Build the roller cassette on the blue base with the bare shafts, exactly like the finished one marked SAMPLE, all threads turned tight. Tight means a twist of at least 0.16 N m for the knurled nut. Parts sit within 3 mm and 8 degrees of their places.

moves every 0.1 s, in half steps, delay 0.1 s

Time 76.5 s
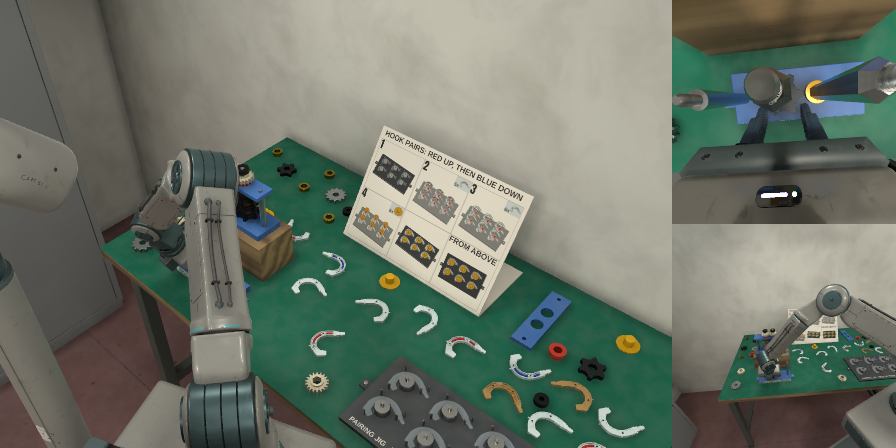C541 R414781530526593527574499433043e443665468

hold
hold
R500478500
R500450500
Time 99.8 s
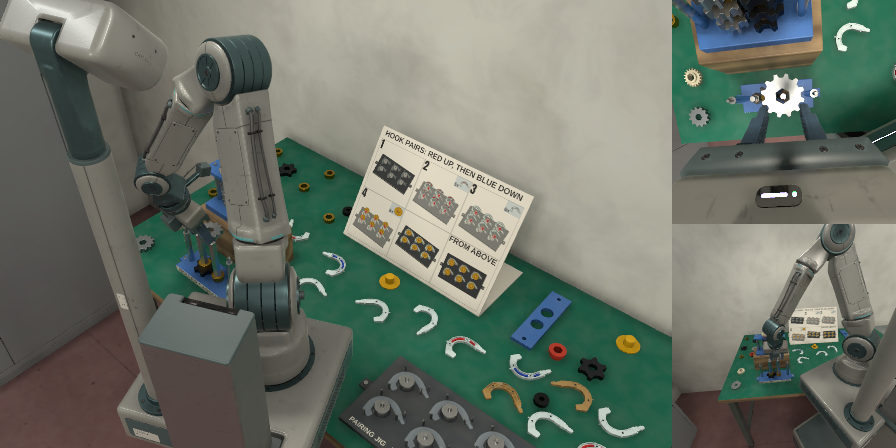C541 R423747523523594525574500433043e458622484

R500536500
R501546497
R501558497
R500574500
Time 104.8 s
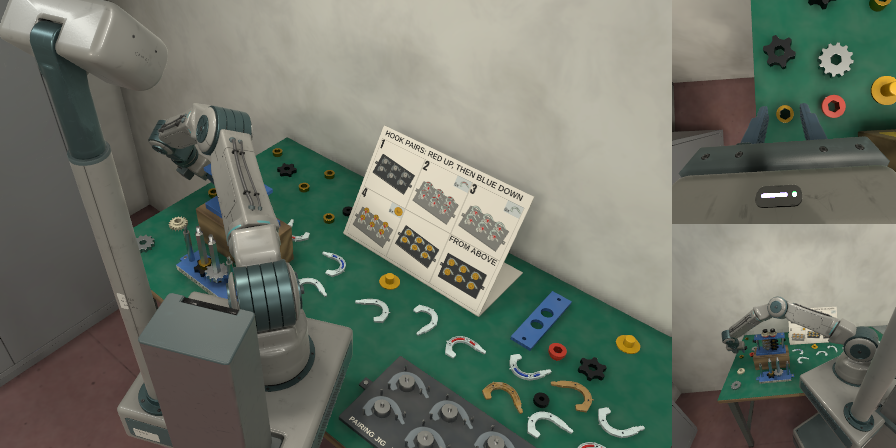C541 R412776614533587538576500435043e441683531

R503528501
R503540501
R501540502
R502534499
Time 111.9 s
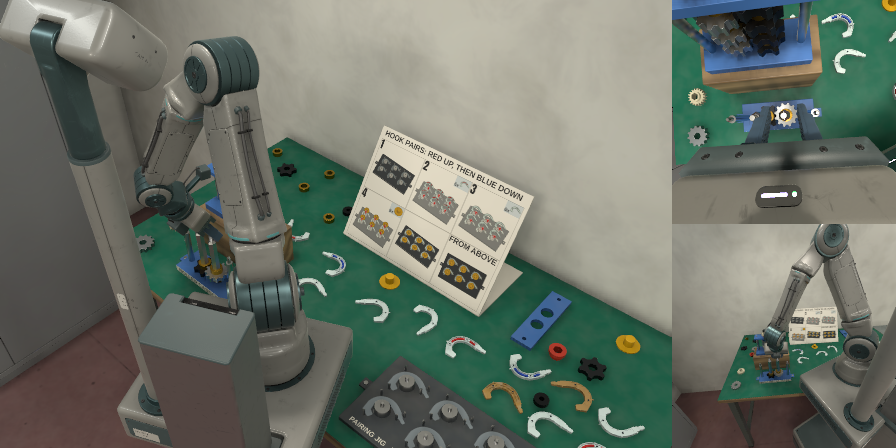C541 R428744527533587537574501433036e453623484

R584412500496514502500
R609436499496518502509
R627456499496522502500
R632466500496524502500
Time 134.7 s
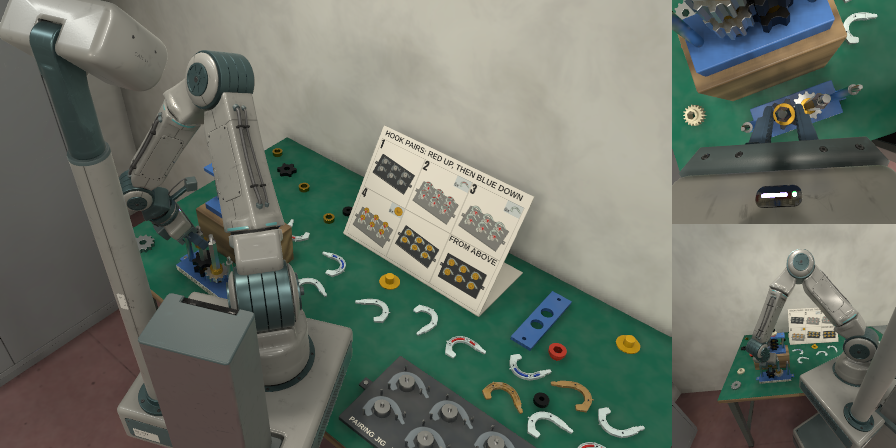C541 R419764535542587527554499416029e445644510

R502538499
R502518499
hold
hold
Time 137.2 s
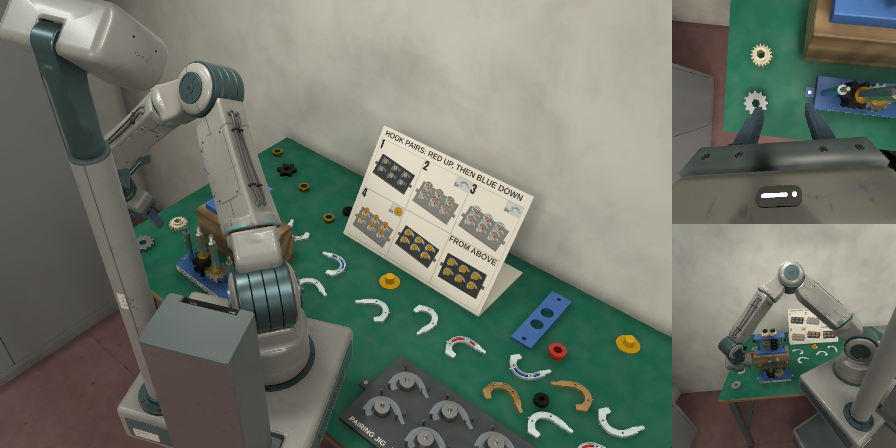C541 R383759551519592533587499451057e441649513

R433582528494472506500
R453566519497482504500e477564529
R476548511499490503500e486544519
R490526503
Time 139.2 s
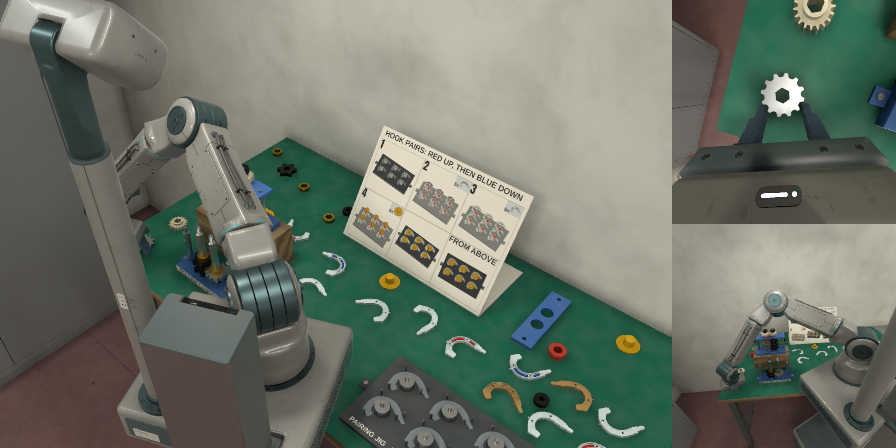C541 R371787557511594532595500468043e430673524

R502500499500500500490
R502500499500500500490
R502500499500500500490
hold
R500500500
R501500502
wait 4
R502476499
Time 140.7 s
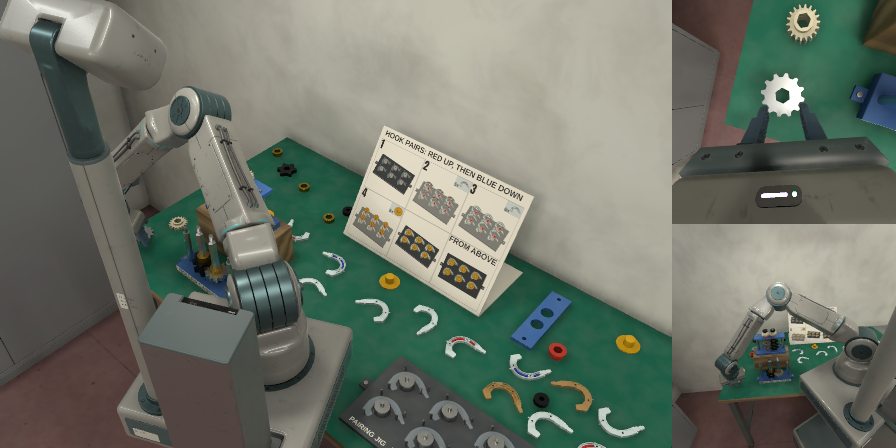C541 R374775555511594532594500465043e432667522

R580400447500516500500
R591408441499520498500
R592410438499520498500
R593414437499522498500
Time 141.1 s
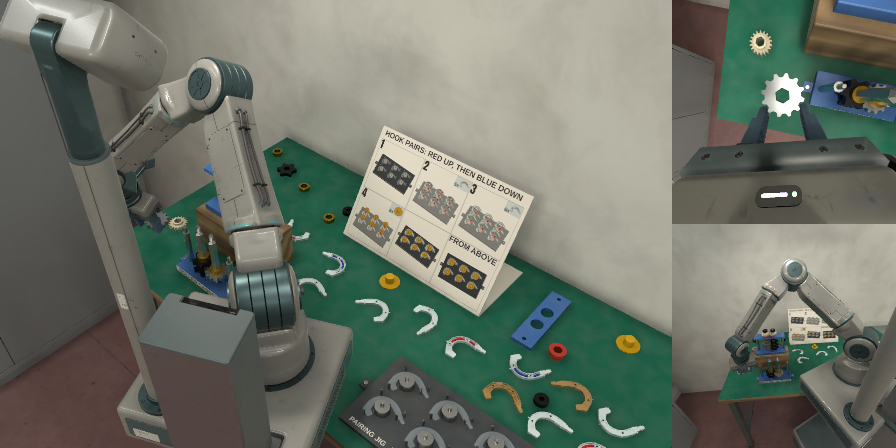C541 R389756545515594530589501455043e445647513

R597416436499522498500
R602426433499524498500e564420405
R604444432499524498500
R599478435499522498500
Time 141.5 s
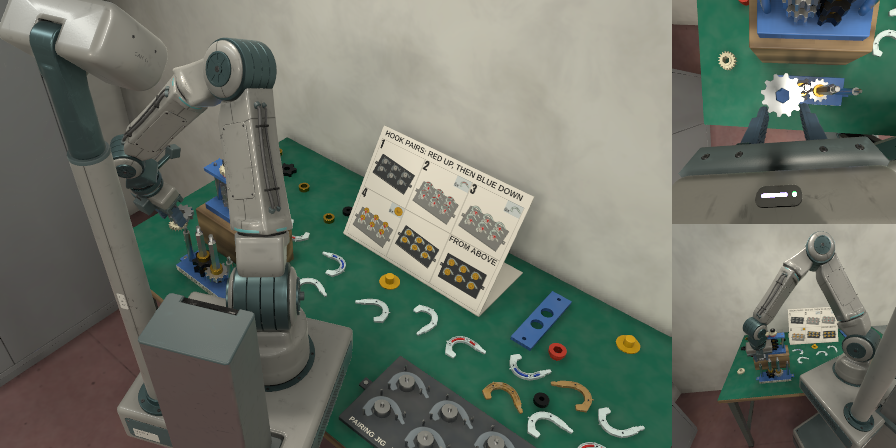C541 R408740532519594528581501442043e458629496

R586510444499518498500
R553532464500512500500
R522536486500506500500
R504524498
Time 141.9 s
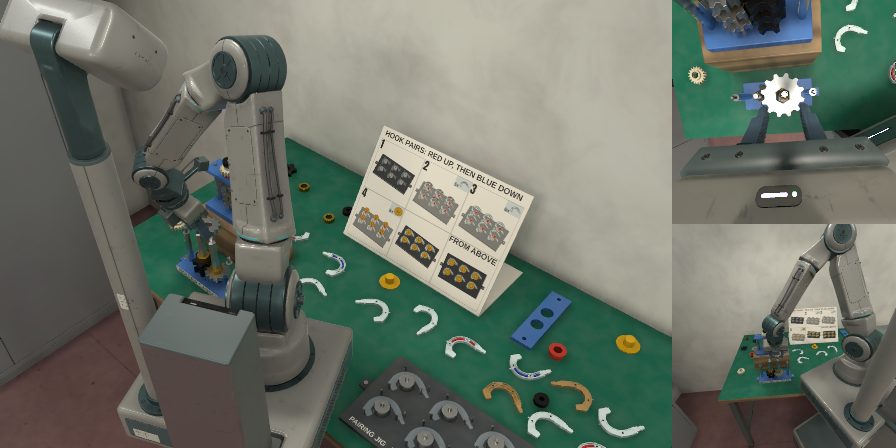C541 R422742522522594526575501433043e464622483

hold
hold
R502498499
hold
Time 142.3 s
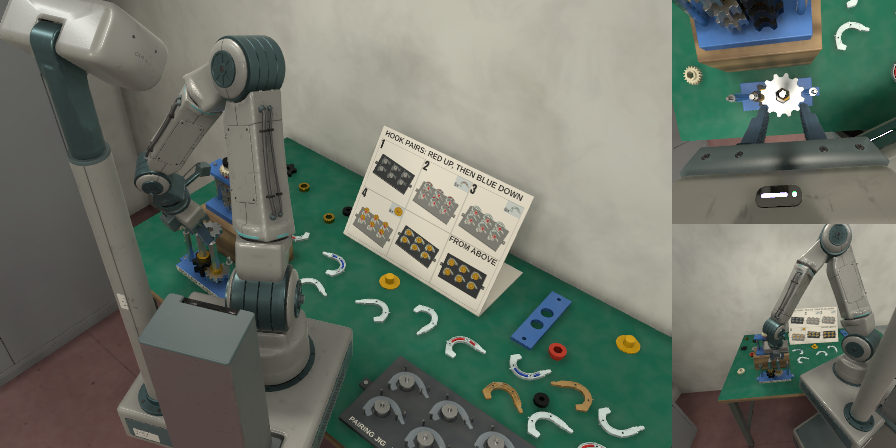C541 R422745522522594525574500433043e463623486

R501508502
R502524504
R502536504
R501538502
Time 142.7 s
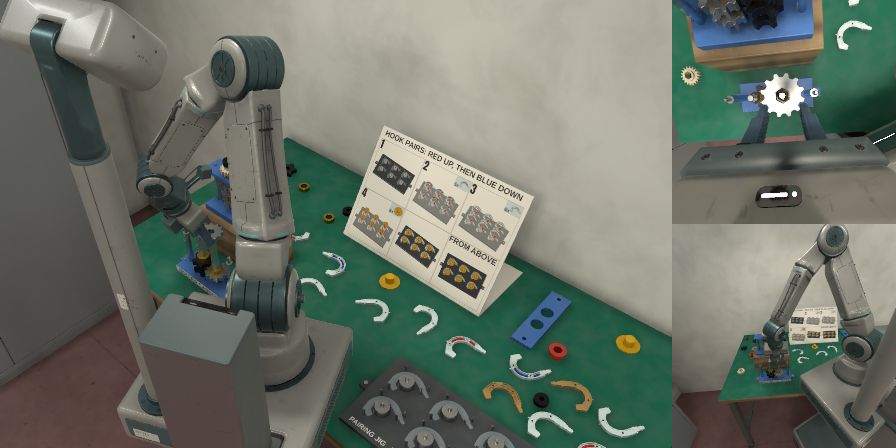C541 R423749523522594525574500433043e462625490

R502544499
R501560497
R500574500
R500578500e471556568
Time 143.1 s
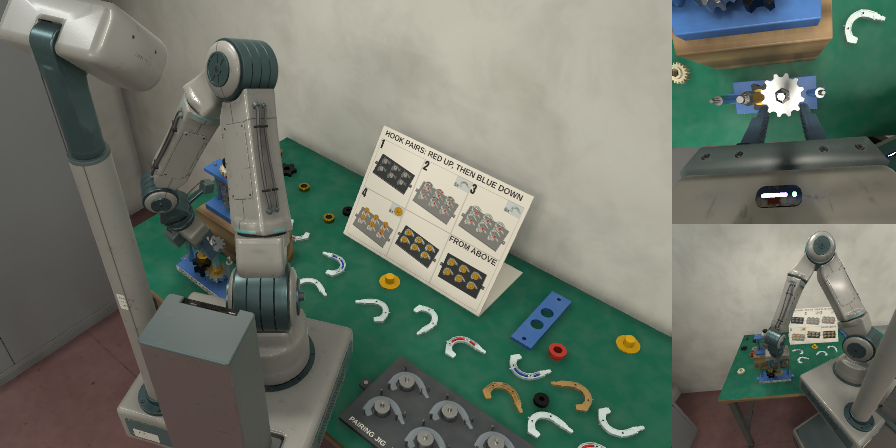C541 R422758523522594525575501433043e459629496

R502568499
R503550501
R502528499
hold
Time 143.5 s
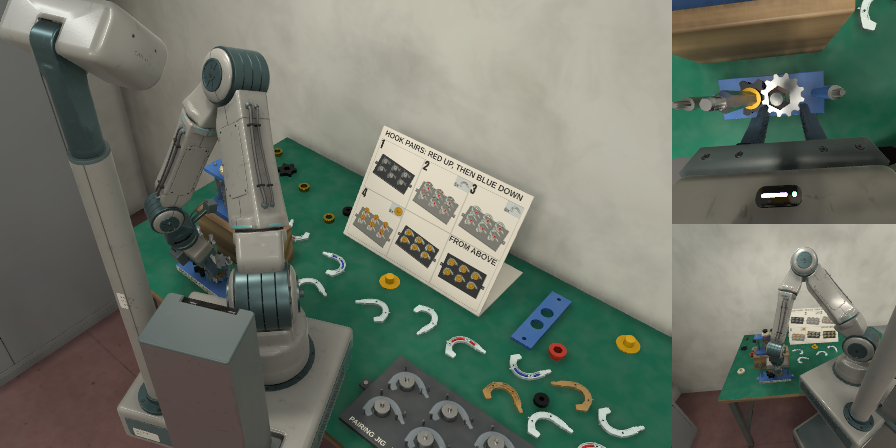C541 R422771523522594525575500433043e454639507

hold
hold
R503500501499500498510
R503500501499500498507
hold
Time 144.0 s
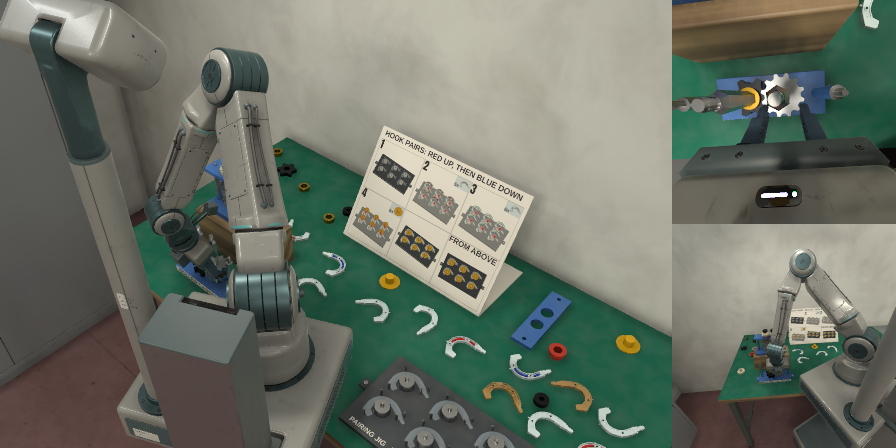C541 R423772523522594525575500434048e454640508

hold
R497500499
hold
hold
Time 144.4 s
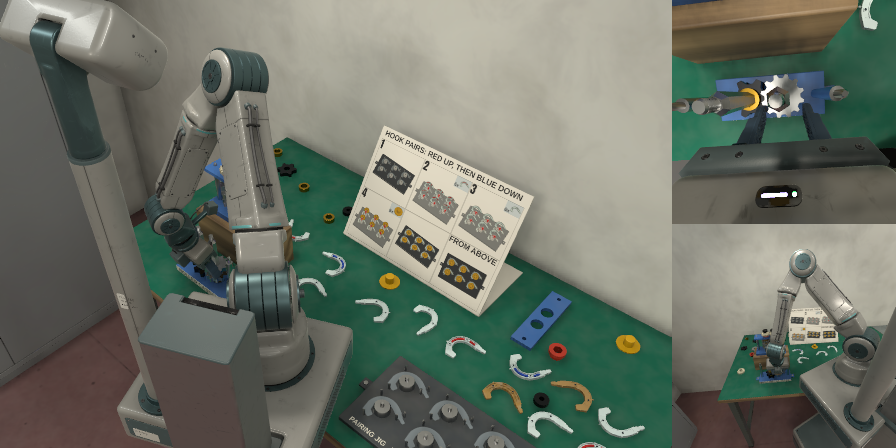C541 R423772523523594525575500433050e454640508

hold
R502474499
R502444499
R502410499503500501500
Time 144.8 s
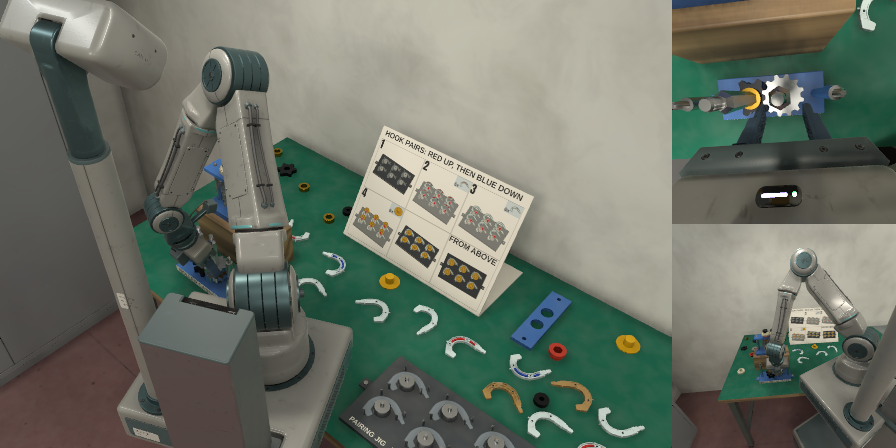C541 R423769523523594525575500433050e454639507

R500390500
R500378500
R501376502
R504376507
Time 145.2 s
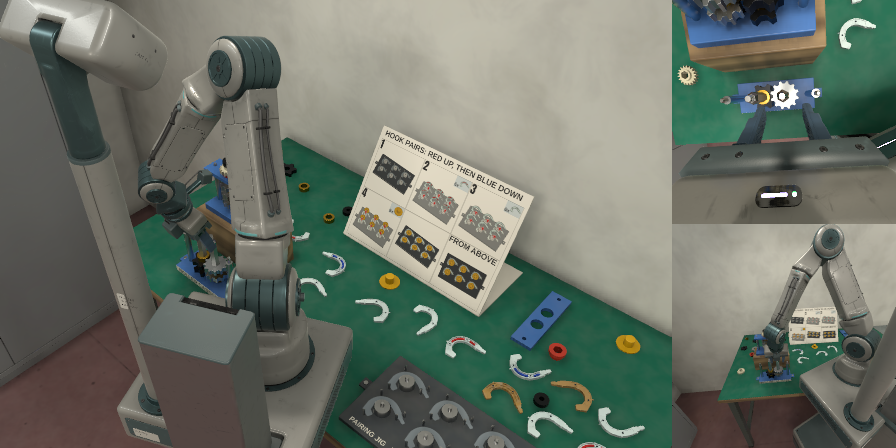C541 R423747522522594526575501433050e461625490

R511378519
R524390544501500497500
R539404572503500496500
R552426599503502496500e525500495
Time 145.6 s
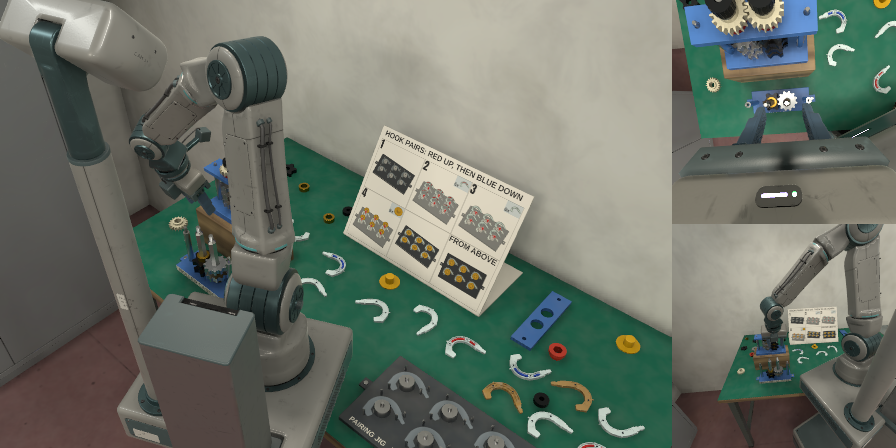C541 R426724528523594527575500434050e465616468

R562446614504502495493e533510532
R568464620504500495500e540518556
R567476623507500496500
R567494623507500496500
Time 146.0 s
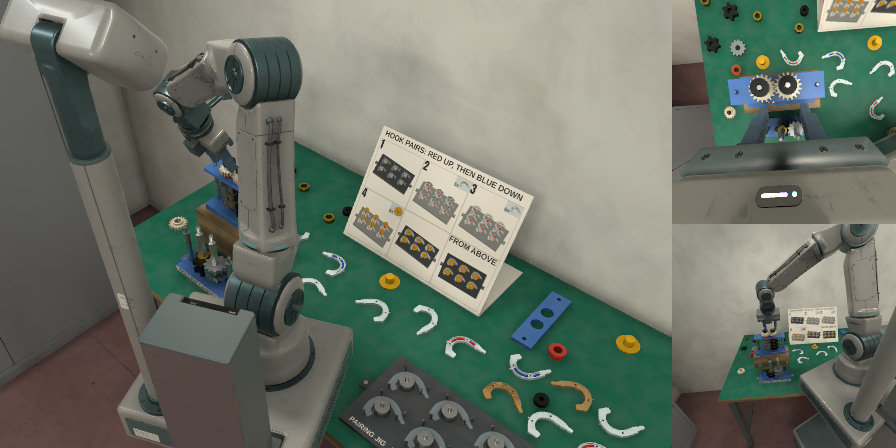C541 R440713553526592529574500433043e473618474

R567514623506500494500
R565538619504500495500
R560558613505500497500
R554578603507500496500
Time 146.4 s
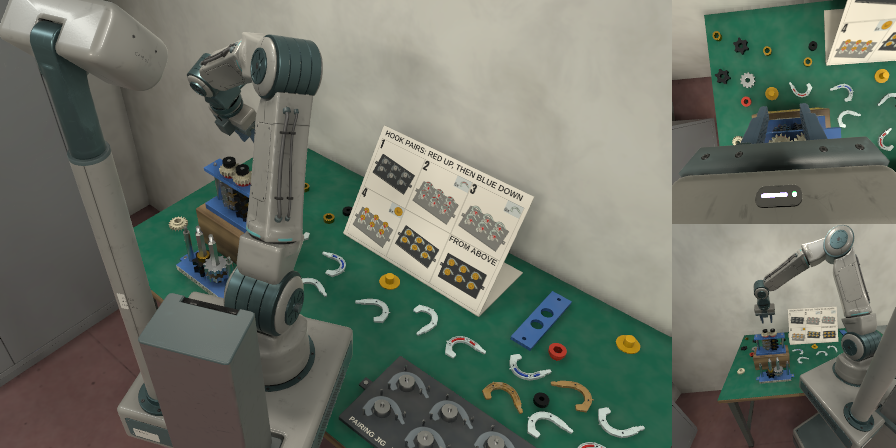C541 R451717574528591531574500433043e478624487

R548592592
R543604586505500497500e518574586
R542608582505500497500e516578583
R541610580505500497500e511582578
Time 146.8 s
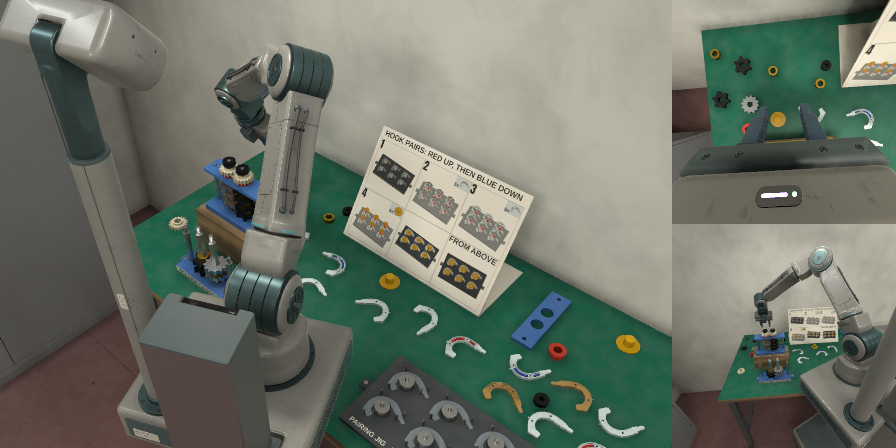C541 R461735592530589533574500433043e483637505

R541610578505500497500e506586574
R539610579505500497500e503594569
R541610578505500497500
R537602571
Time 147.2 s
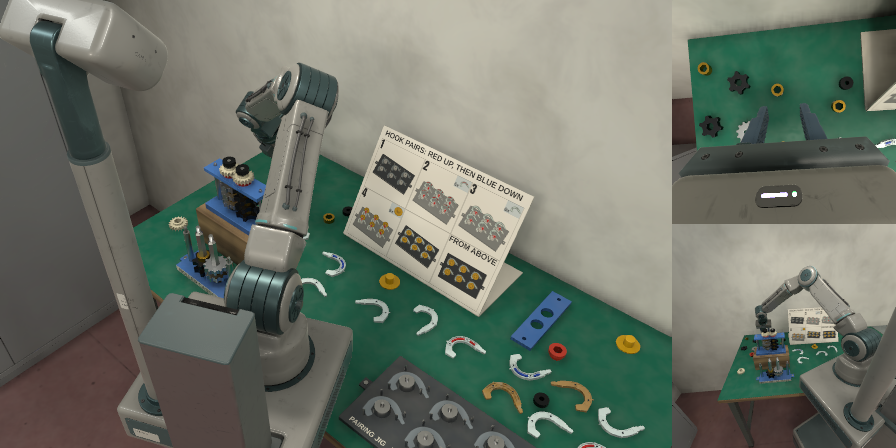C541 R471759610533588536574500432043e485660523

R531592561504498498500
R520572541
R509552525
R500526509
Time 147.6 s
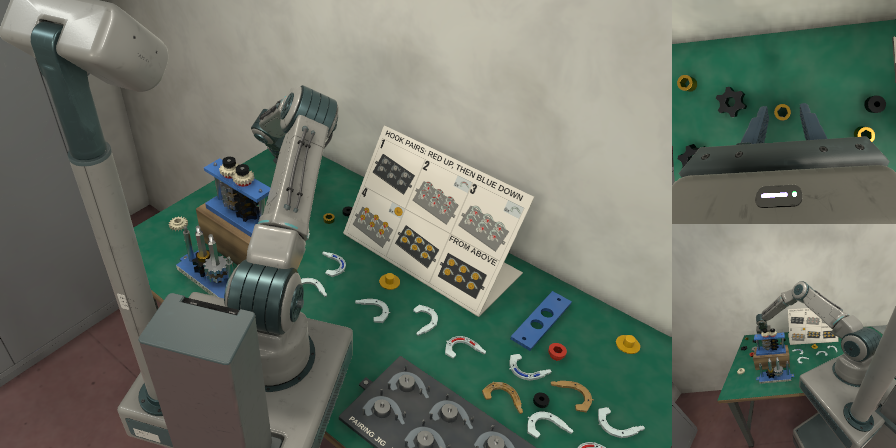C541 R476774619533587537574500433043e484674530

R499510503502500499500
hold
R502500499
hold
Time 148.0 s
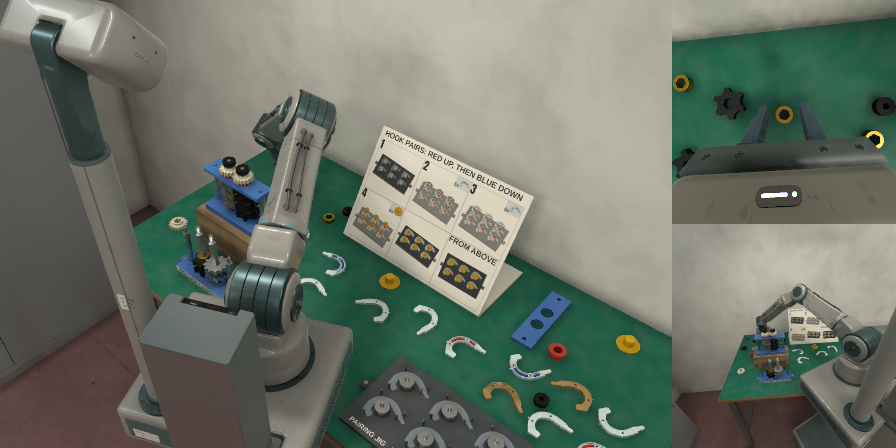C541 R476776619534587537574500433043e483675530

R500508500
R498520501
R496534502
R498540501
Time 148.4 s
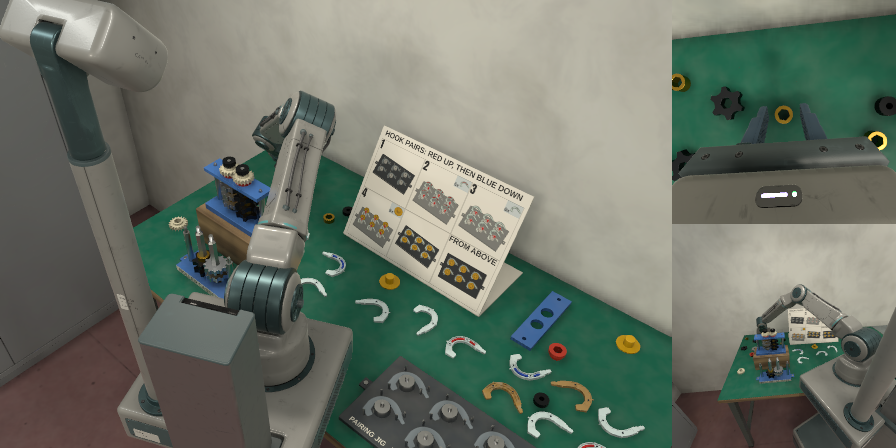C541 R476779619534586537574500433043e483677531

R498540501
R500532500
R500522500e505516504
hold
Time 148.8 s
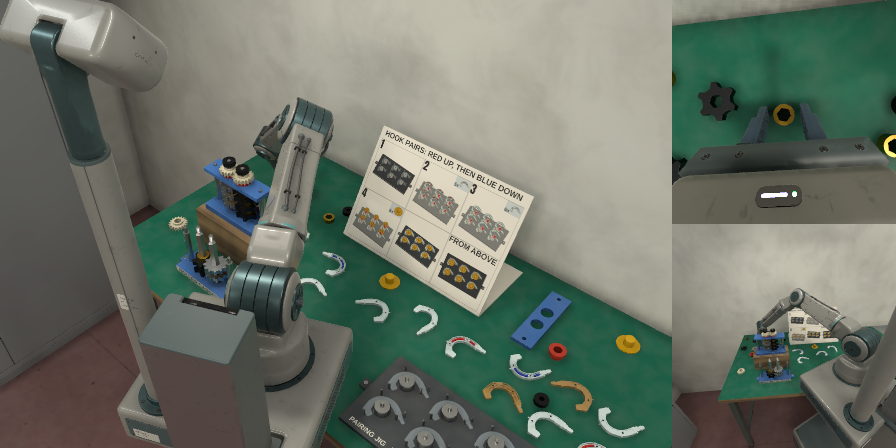C541 R476785619534587537574500433043e482680532

hold
hold
R500500500500500500460
R500500500500498500460
R500500500500500500460
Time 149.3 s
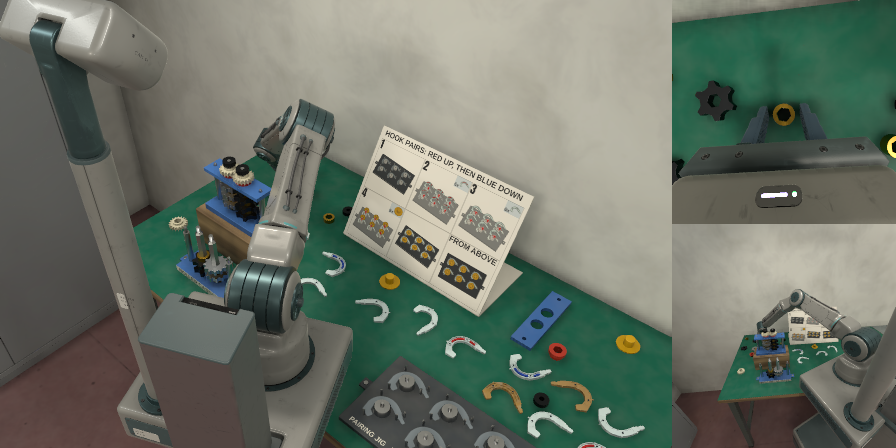C541 R476786619533586537574500433043e483682533

R499500498500500500500
R499500498500500500471
R500500500
hold
hold
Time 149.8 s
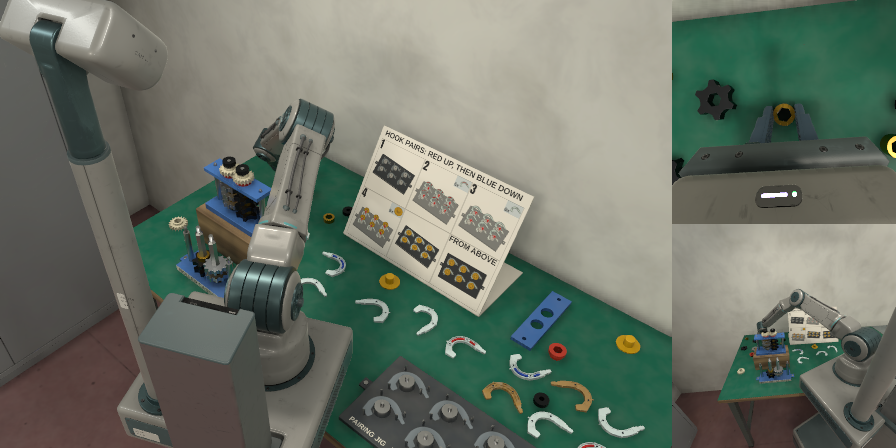C541 R476786619533586538574500433029e483682533

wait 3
R499476498
R496450493
R486418471500502500500
R473406446500504500500
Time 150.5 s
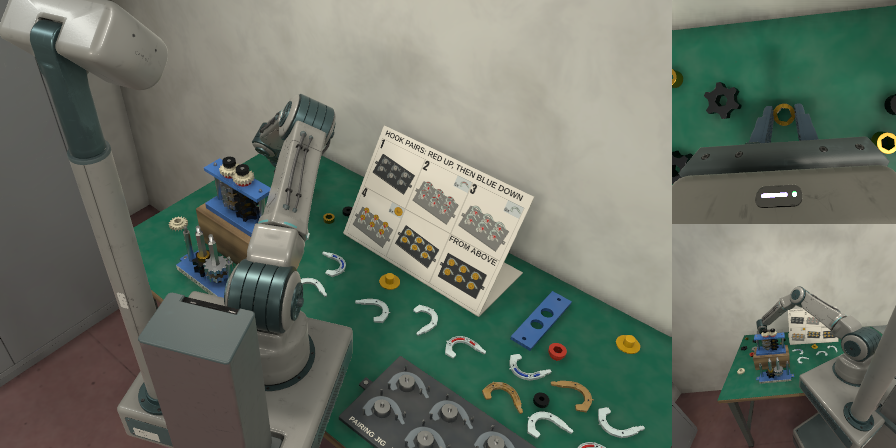C541 R475778617534586537574500433029e483674530

R462396430500506500500
R459396420498508501500e494400447
R459398417498508501500e494406439
R459398417498508501500e490410437
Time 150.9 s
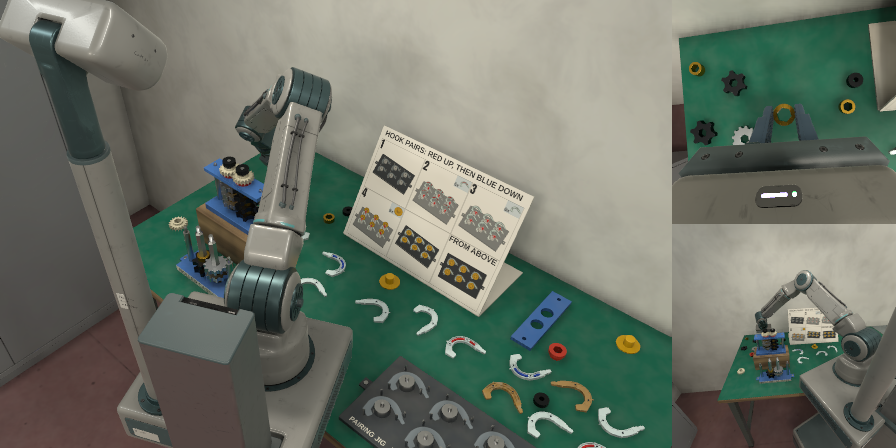C541 R467757603535586536571501430029e481654520

R460398419500508500500e486414433
R460396419499508498500
R459400417497506499500
R458398418498506501500
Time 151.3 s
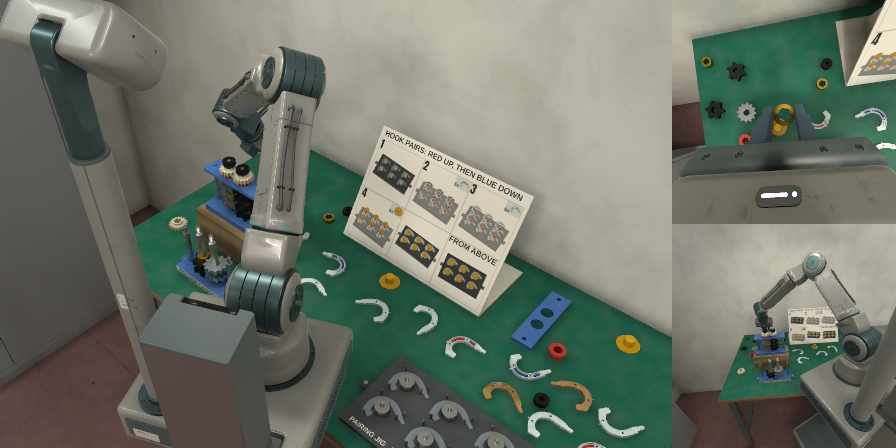C541 R460740589537586535568501427029e479641509

R458398418498508501500
R458398418500508500500
R456402415500508500500
R452412408499508498500
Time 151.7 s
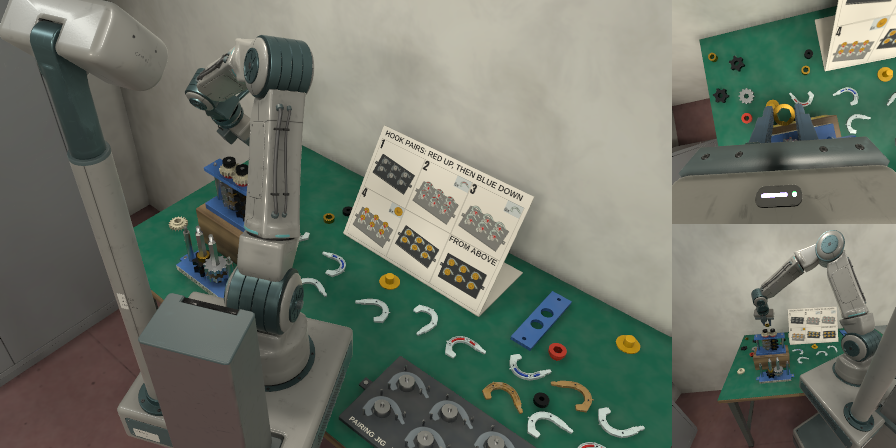C541 R451720573538586534565501424029e475627493

R448434396497510499500
R441462389498510501500
R440504387498510501500
R442540390498508501500
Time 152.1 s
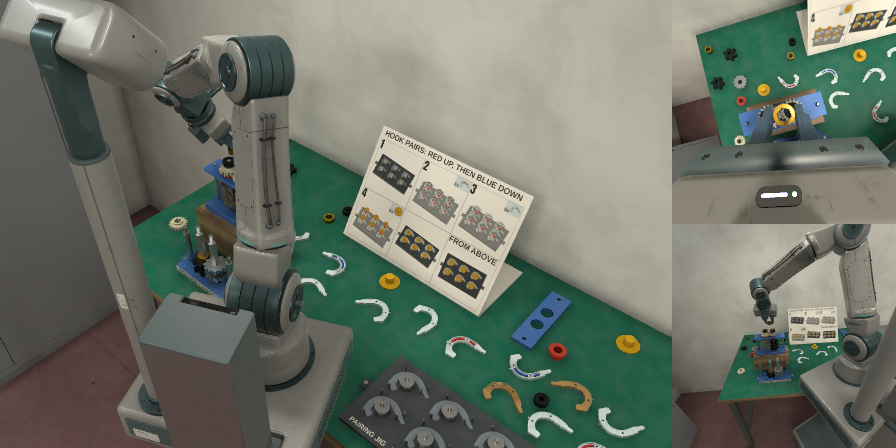C541 R441708552540586531560501420029e468618475

R449572403498508501500e482504510
R456588415498508501500
R464594431498506501500
R472592445498504501500
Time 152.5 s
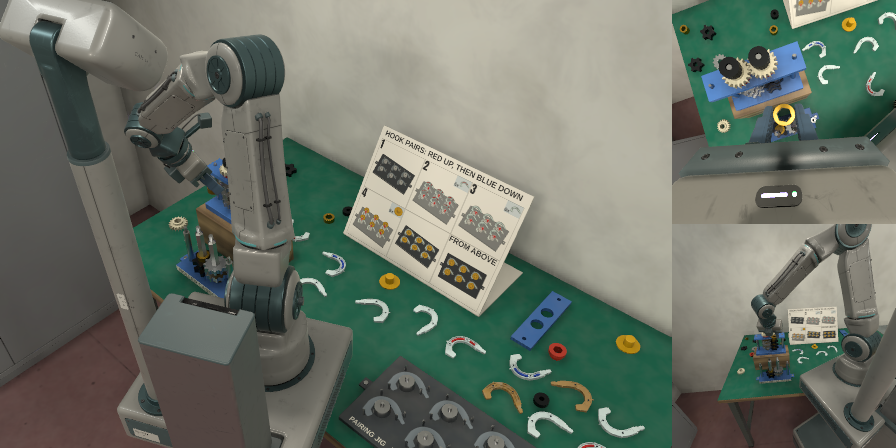C541 R430725532541587528556501417029e463619477

R483586464
R489580481500502500500
R496566493
R496548497
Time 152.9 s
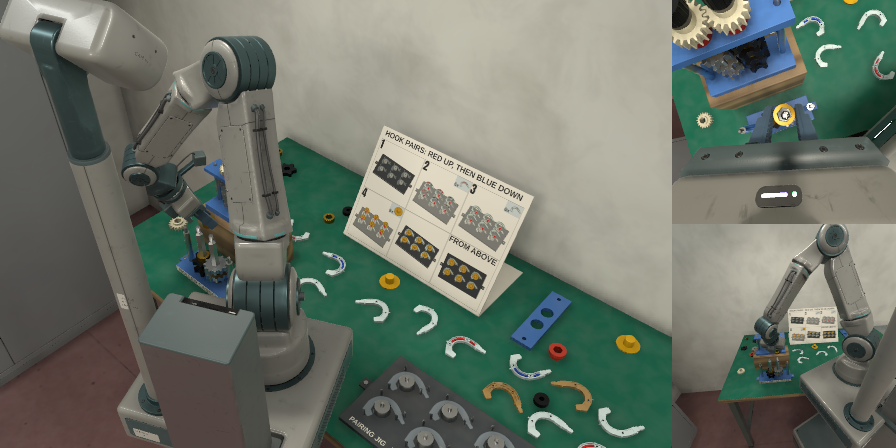C541 R427741527542586528554500416029e458625489

R499524498
hold
hold
hold
R501516502
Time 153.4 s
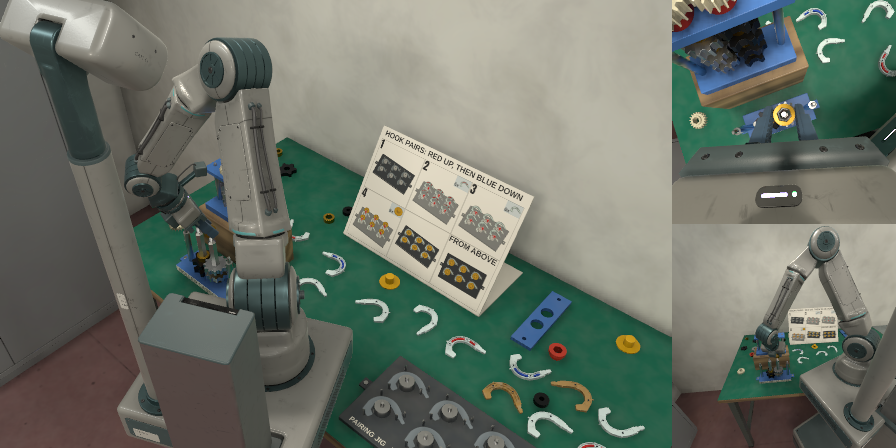C541 R427744527542587528554501416029e457627492

R501532502497500499500
R501540502
R499538503
R500544500
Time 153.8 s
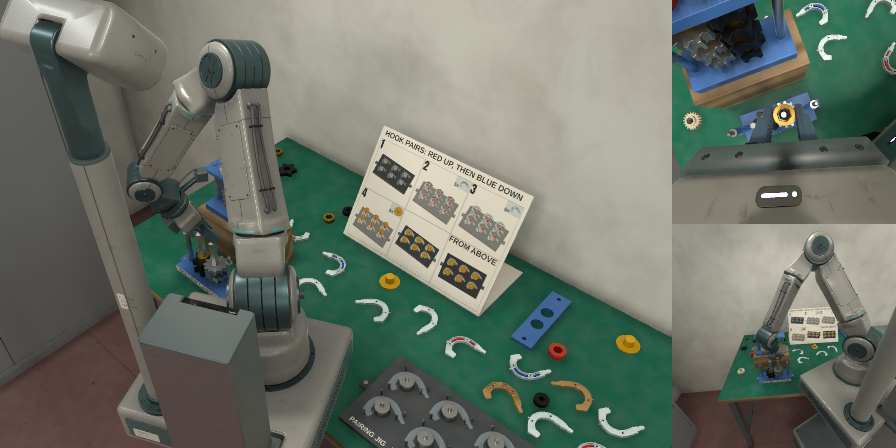C541 R427749527542587527554499416029e456630496

R500556500
R500566500e481544549
R502566499
R502552499
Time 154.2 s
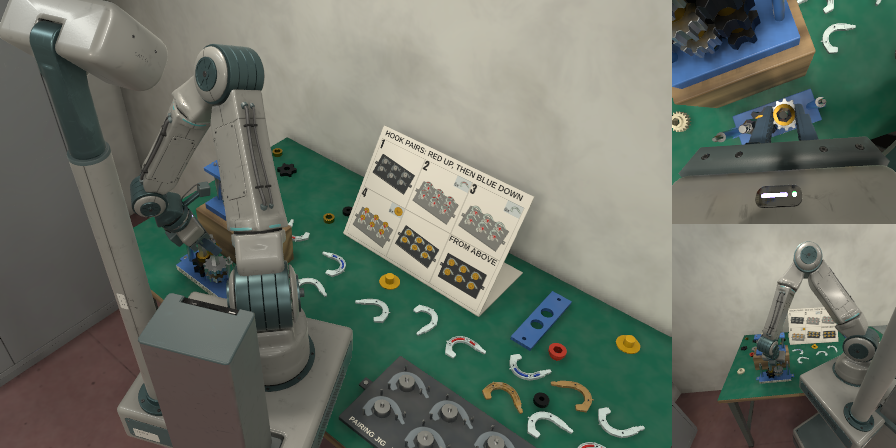C541 R427762527542587527554499416029e451639507

R502536499
R500518500
hold
hold
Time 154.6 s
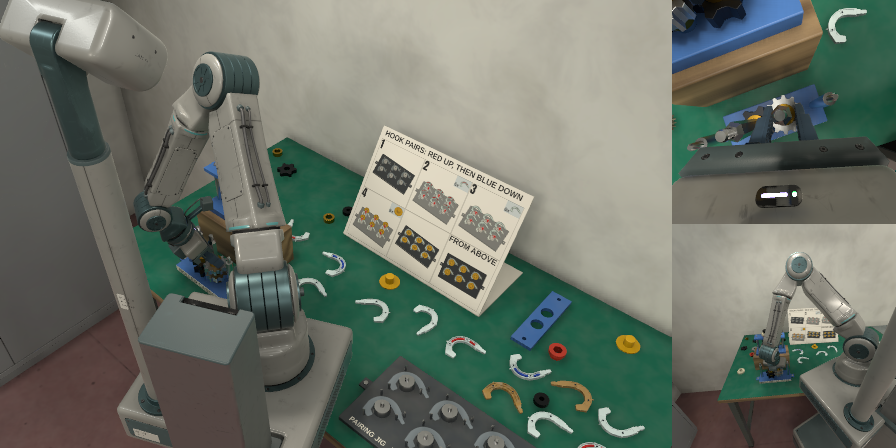C541 R427768527542587527554500416029e449642510

R502500499500500500510
R502500499500500500507
hold
hold
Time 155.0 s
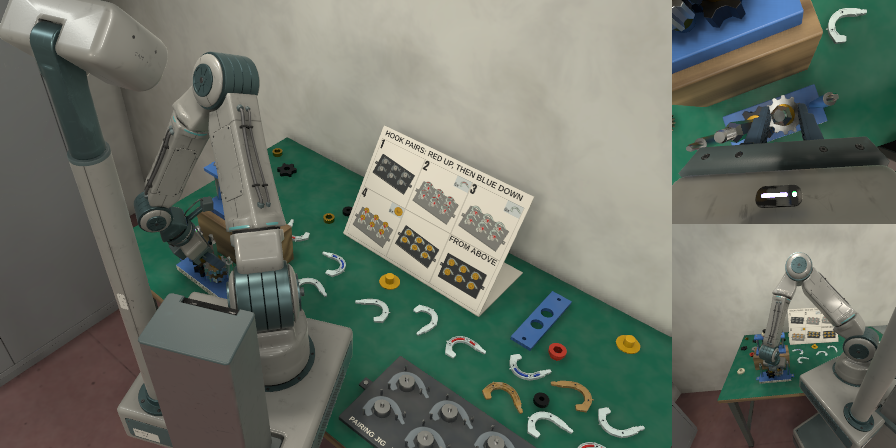C541 R427768527542587527554500416036e449642510

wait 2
R498474501
R498446501
R500412500
R500394500
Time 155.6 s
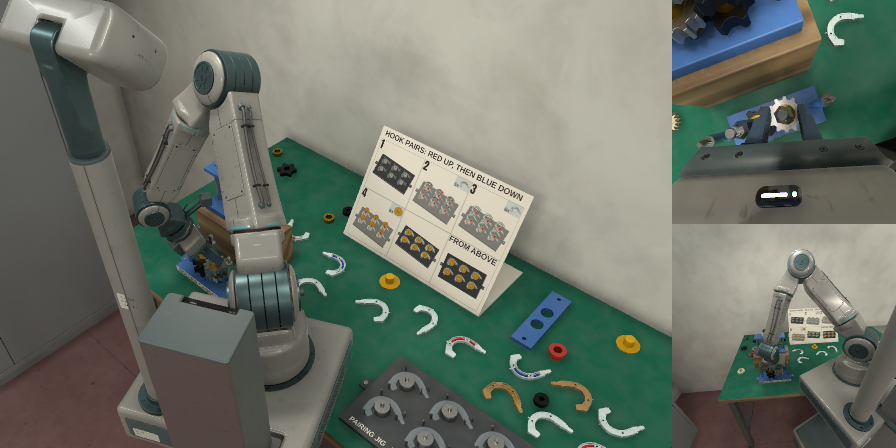C541 R427763527542587527554499416036e451639506

R489380506500496500500
R478380514500488500500e534444420
R456388531500478500500
R435400547500468500500
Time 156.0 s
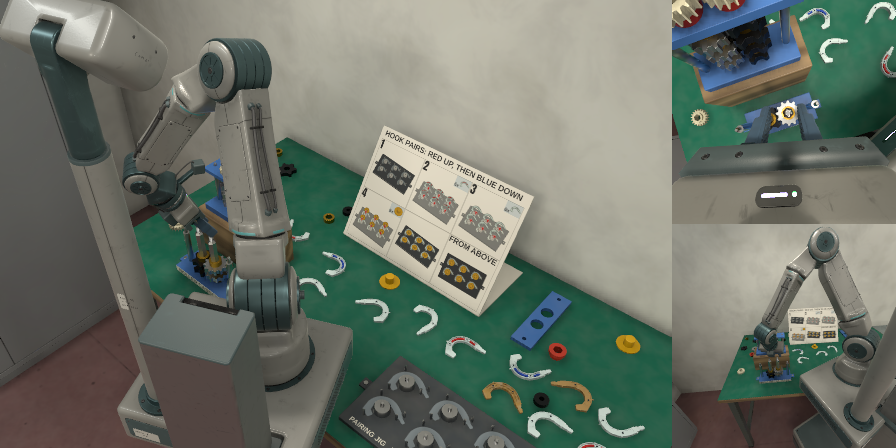C541 R425741528541587528557500418036e458626490

R410418561500458500500
R398432567500452500535
R392440573500448500500
R392442573502448499500
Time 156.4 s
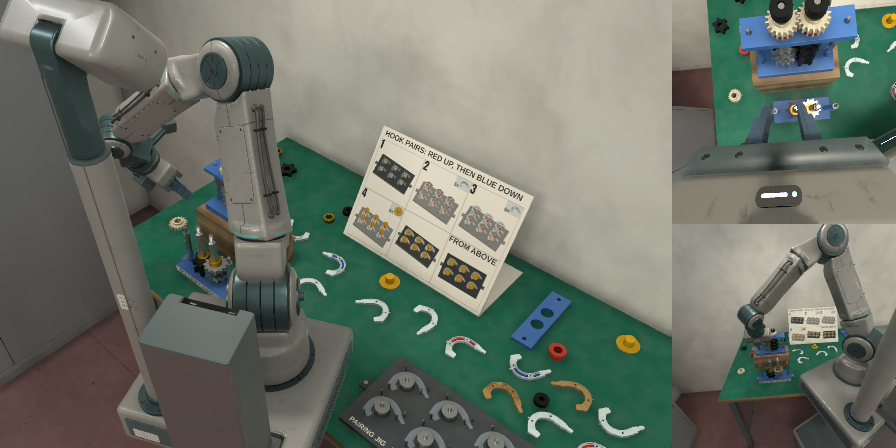C541 R409723539532587538577500436044e458624487

R401446568503452501500
R409452559501456502500e487526539
R433464544501466502500
R455476529501478502500
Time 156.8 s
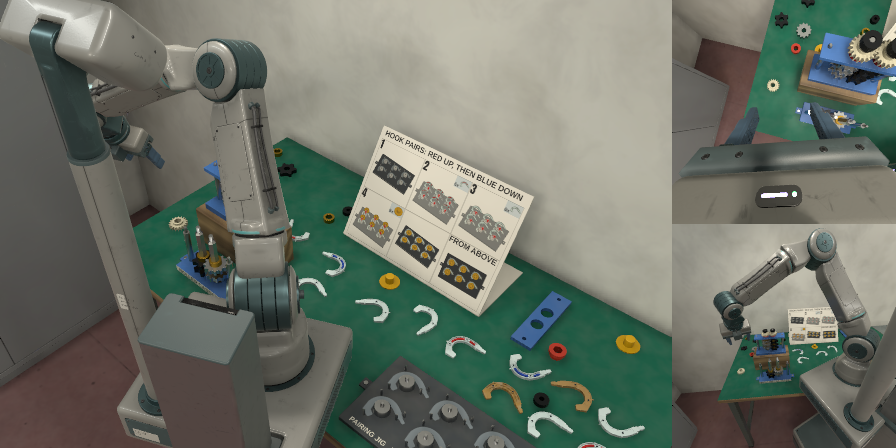C541 R387711554516587546595500467071e454630496

R478488514503488501500
hold
R501500502
hold
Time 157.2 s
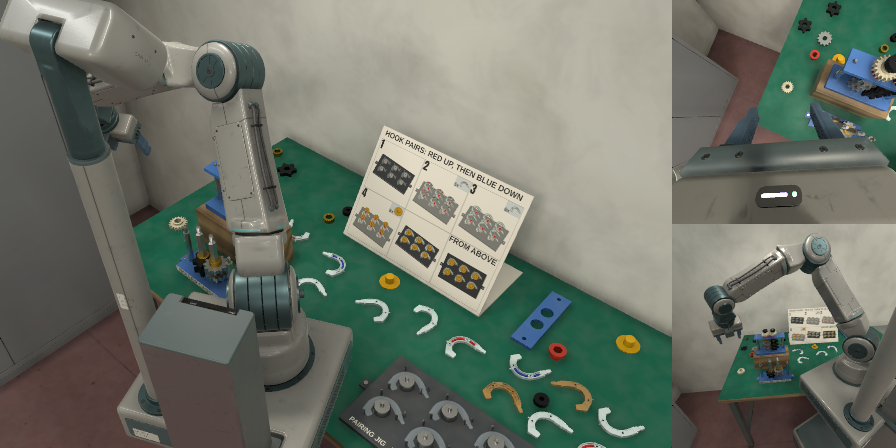C541 R383709557513587548597500475071e453631497

hold
B500500497
B500500486
B500500469
R503500501 B500500450
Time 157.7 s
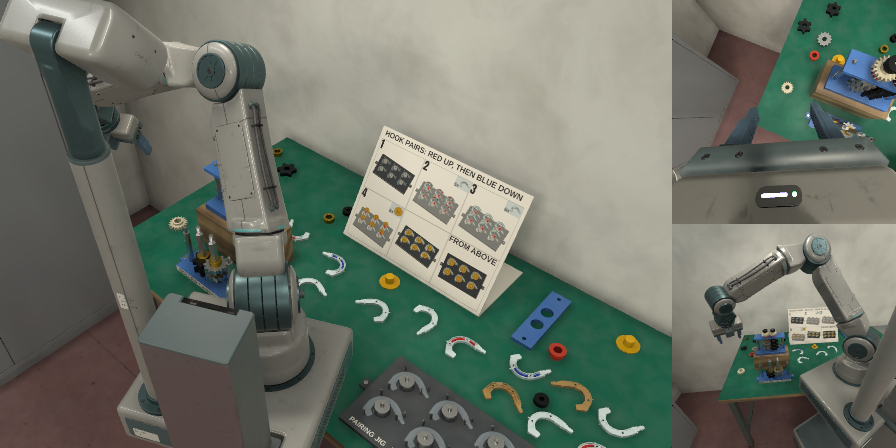C541 R384709557513586549596500474071e454631497

R505500502 B500500437
B500500428
R503500501 B500500424
R501500502500502500500 B500500423
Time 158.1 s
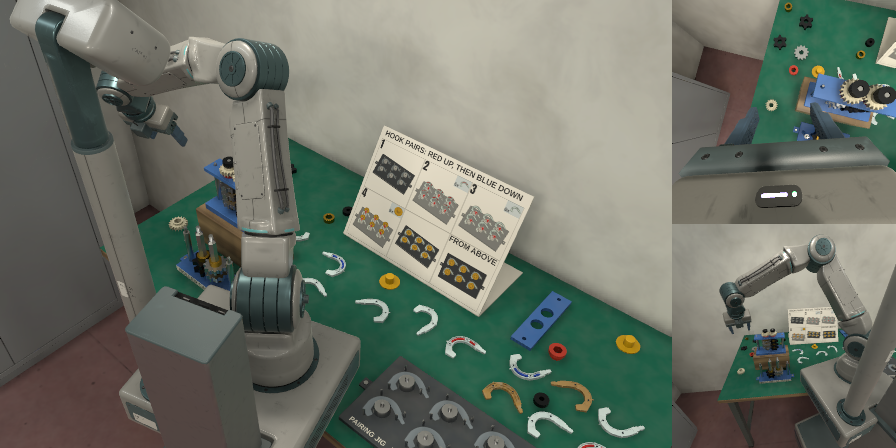C541 R406709568521586546591500459071e465631497

B500500427
B500500434
R499498498 B500500446
B500500461
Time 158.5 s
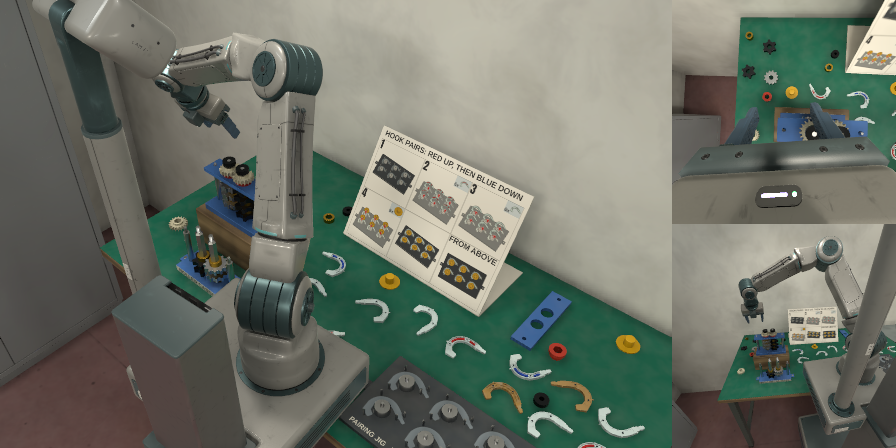C541 R436709577530586540580500441071e479631495

R497500499 B500500479
R496500497500498500500 B505500493
R495500498 B517500501
B533500502
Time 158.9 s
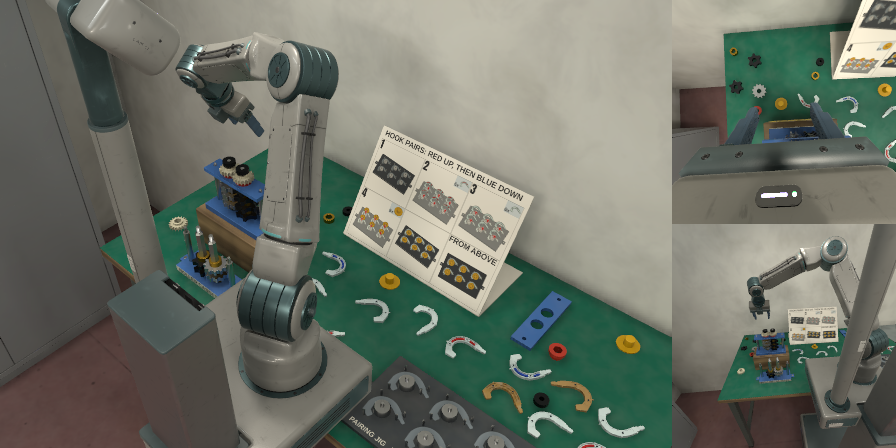C541 R447709578533586538576500435071e484631494

B543500500
B542500498
B530500498
hold
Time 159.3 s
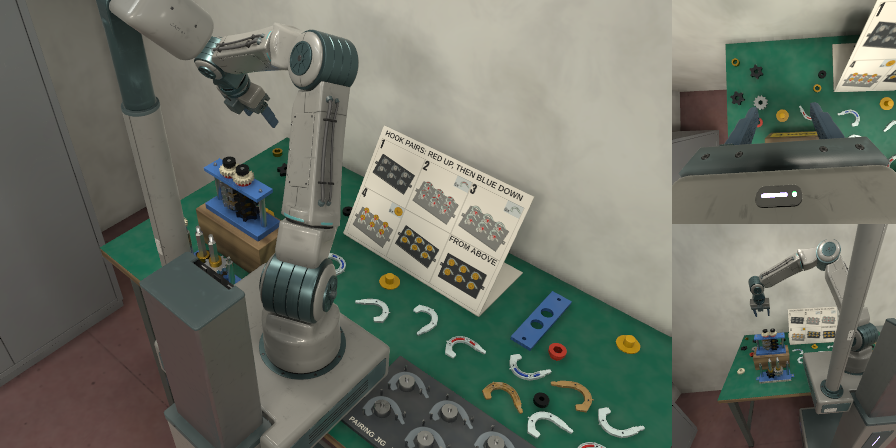C541 R456710589532587538576500435071e494631505

hold
hold
hold
hold
